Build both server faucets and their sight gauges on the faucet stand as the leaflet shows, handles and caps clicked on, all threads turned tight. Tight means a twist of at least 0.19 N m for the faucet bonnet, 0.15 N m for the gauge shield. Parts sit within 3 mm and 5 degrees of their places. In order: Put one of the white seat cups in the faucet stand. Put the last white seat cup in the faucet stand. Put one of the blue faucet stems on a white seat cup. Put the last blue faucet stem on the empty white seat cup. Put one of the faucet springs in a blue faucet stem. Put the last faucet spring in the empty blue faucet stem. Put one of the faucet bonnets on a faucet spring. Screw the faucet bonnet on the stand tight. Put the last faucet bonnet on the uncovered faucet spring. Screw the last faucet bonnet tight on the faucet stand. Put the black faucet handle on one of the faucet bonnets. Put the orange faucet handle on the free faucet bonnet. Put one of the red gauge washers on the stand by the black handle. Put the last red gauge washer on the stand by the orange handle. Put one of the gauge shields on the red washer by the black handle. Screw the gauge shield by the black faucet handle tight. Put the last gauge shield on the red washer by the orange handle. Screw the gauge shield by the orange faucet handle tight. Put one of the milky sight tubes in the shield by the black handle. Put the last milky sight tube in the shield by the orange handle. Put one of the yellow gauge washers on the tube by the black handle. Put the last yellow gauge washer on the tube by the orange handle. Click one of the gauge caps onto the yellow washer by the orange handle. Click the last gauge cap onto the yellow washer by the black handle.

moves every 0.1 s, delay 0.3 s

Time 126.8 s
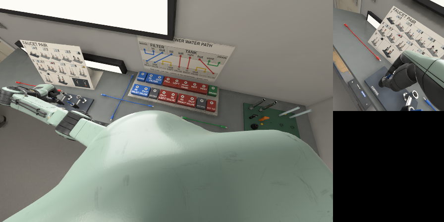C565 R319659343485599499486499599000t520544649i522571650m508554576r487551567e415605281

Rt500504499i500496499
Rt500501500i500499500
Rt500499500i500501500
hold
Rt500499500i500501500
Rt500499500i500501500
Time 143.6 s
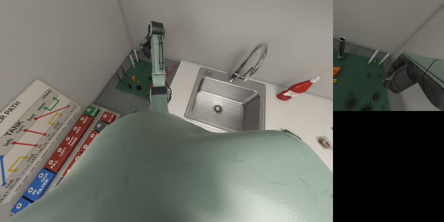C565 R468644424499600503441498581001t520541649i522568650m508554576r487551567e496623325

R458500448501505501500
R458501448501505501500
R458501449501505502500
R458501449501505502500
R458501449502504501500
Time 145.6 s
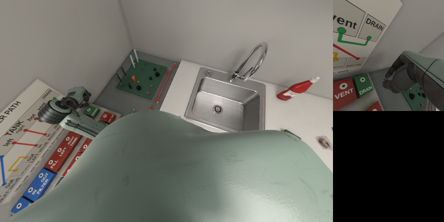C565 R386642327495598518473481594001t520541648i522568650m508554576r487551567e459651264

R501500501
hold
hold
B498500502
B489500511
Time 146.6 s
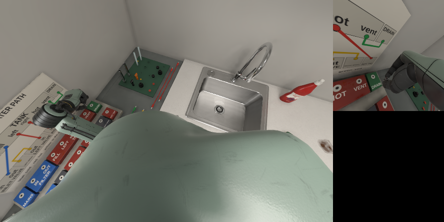C566 R384643324495598518474482595001t520541648i522568650m508554576r487551567e457650264

R500504509 B501500504
R500503506 B502500508
B500500515
B499500521
R500498497 B499500526
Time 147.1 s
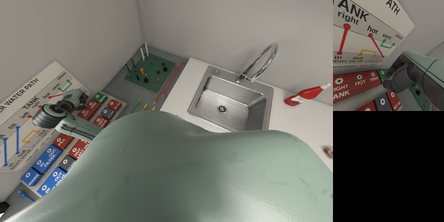C566 R384642324495598518474481595001t520541648i522568650m508554576r487551567e458651261

B500500531
B501500536
B501500540
B500500544
R500499498 B499500548
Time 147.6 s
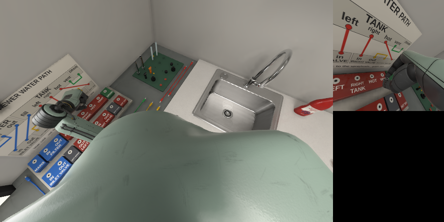C566 R384642324495598518474481595001t520541648i522568650m508554576r487551567e458651263

R500500499 B500500552
B500500555
B500500558
B500500561
R500499499 B500500564
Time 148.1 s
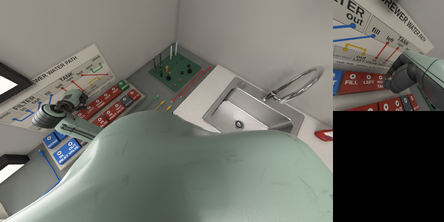C565 R384642324495598518474481595001t520541648i522568650m508554576r487551567e458651264

B500500566
B500500567
R500500500 B500500568
B500500569
B500500569
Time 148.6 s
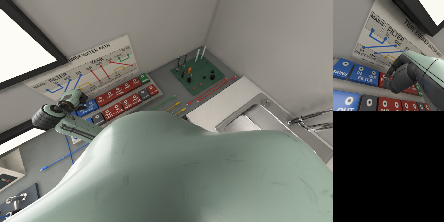C565 R384642324495598518474481595001t520541648i522568650m508554576r487551567e458651264

B500500569
B500500569
B500500568
Ri501494499 B500500566
B500500565
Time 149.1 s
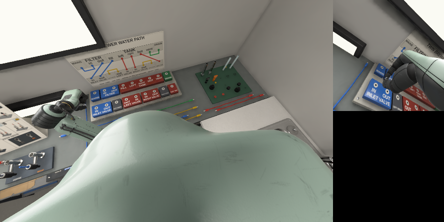C565 R384642324495598518474481595001t520541648i522568650m508554576r487551567e458650264

B500500563
B500500560
B500500557
B500500554
B500500550
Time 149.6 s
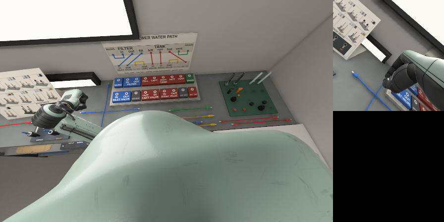C565 R384642324495598518474481595001t520541648i522569651m508554576r487551567e458650264

B500500546
B500500543
R501500501 B500500538
B500500533
B500500529
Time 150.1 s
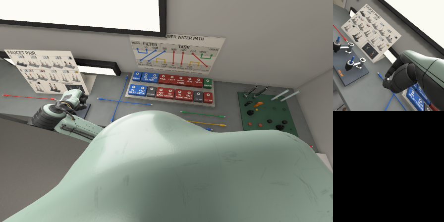C565 R384642324495598518474481595001t520541648i522569651m508554576r487551567e458651263

B500500524
B500500518
R501500501 B500500513
B500500508
hold
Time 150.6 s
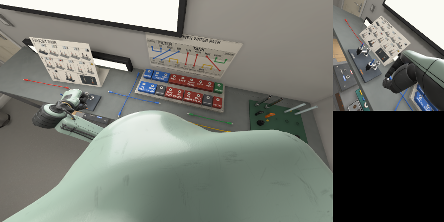C565 R384642324495598518474481595001t520541648i522569651m508554576r487551567e457651263

hold
R499500501
R492500508498500500500
R484500517496501499500
R477501525495501498500
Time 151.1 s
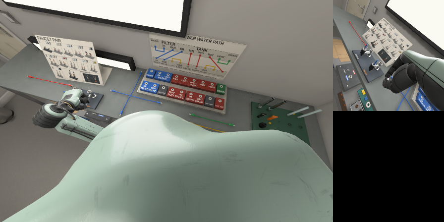C565 R384642325495598518474481595001t520541648i522569651m508554576r487551567e457651263

R473500529494501498500
R472500529494501499500
R474500528495501499500
R478501524495501499500
R481503520495500499500
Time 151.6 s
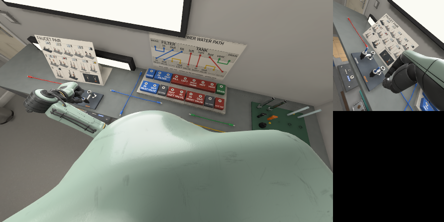C565 R374642336498600510475490596001t520541648i522569651m508554576r487551567e448644271

R486507513
R491509507500500501500
R496507502
hold
hold
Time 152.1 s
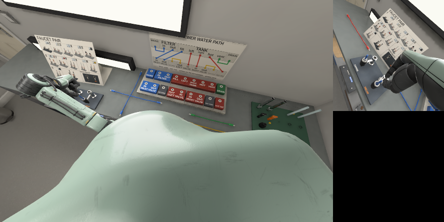C566 R363645346500600501476499597001t520541648i522569651m508554576r487551567e438633280

hold
R500501500i501493497
R501502499
R501503499499500501500
R501504499
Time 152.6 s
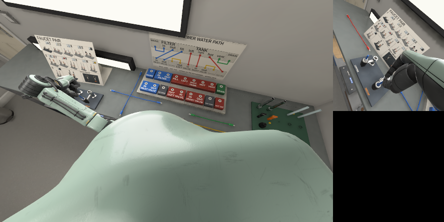C565 R363646347499600502476498597001t520541648i522569651m508554576r487551567e438633280

R501505500500500500500
R500506500
R500506500
R500505500
R500505500
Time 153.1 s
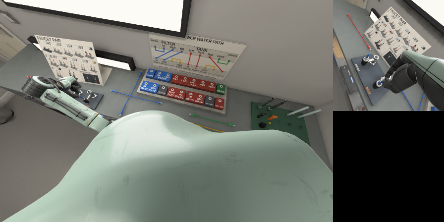C565 R363648346499600501476498597001t520541648i522568650m508554576r487551567e440634280

R500506500
R500506500
R500505500
R501505500
R501506500
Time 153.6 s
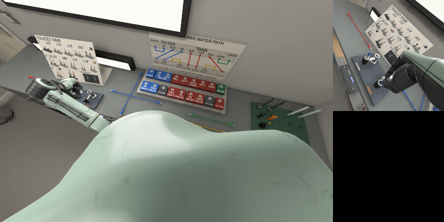C565 R363652346499600501476498597001t520541648i522568650m508554576r487551567e440635279

R500506500
R500505500
R500505500
R500505500
R500505500
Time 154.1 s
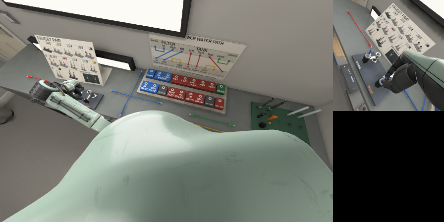C565 R363655346499600501476498597001t520541648i522568650m508554576r487551567e441636279

R500506500
R500506500
R500506500
R500504500
R501502500
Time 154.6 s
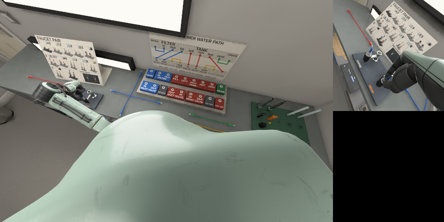C565 R363658347499600501476498597001t520541648i522568650m508554576r487551567e442637278

hold
hold
R500500500
hold
Rt500503499i500497499
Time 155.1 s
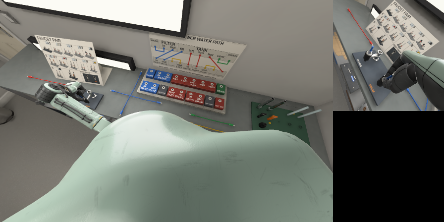C565 R363659347499600501476498597001t520541648i522568650m508554576r487551567e443638278

Rt500499500i500501500
hold
hold
Rt500499500i500501500
Rt500498500i500502500
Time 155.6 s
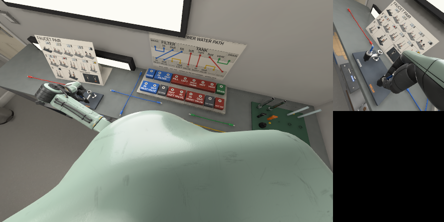C565 R363659347499600501476498597002t520540649i522569650m508554576r487551567e443638278

Rt500497500i499503500
Ri499504500m500499502r500499502
Rt500499500m500501505r500498506
Rt500501500m500500506r500497508
R500497500t500501500m500499504r500498508
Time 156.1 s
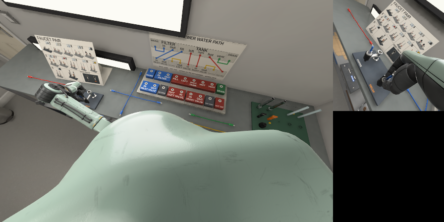C565 R363659347499600501476498597006t519537649i521572650m508554576r487551567e443638278

R500494500m500497506r500500506
R500489500m500498505r500500504
R500486500m500499504
R500486500m500500503
R500489500m500501502r500500501
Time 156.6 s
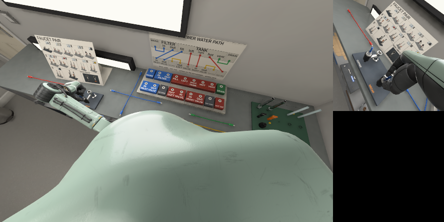C565 R363658347499600501476498597006t519538649i521575650m508552585r487548578e443638278

R500493500m500501502
hold
hold
R502499500
R512496503t500496500i499504500
